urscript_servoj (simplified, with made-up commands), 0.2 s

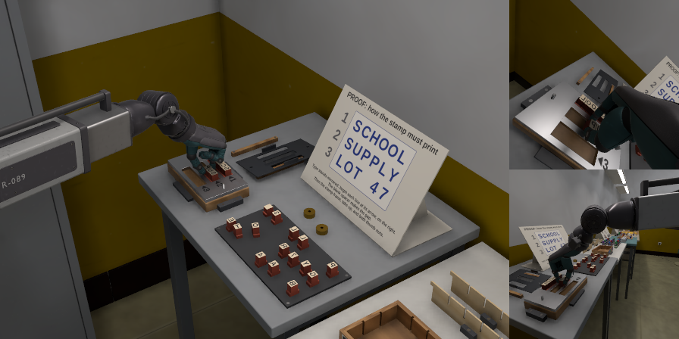R joints -25 84 89 -13 -49 22, 667 274 50, -1 0 -100, 99 15 0, 0, tips 15 35 122, 16 61 122, 7 32 70, -8 28 64, -17 31 56. Torso joints 693. Base. Camera 237 -1026 963, 32 76 -56, 91 -41 -4
servoj([-0.4385, 1.4612, 0.089, -0.2209, -0.8516, 0.3824])
rq_move(255)
set_thumb([0.015, 0.035, 0.122])
set_index([0.016, 0.061, 0.122])
set_middle([0.007, 0.032, 0.070])
set_ring([-0.008, 0.028, 0.064])
set_little([-0.017, 0.031, 0.056])
set_torso([0.693])
set_base([0.000, 0.000, 0.0000])

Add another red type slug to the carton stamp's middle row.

servoj([-0.4382, 1.4609, 0.088, -0.2205, -0.8500, 0.3816])
set_thumb([0.015, 0.034, 0.122])
set_index([0.016, 0.062, 0.122])
set_ring([-0.009, 0.028, 0.064])
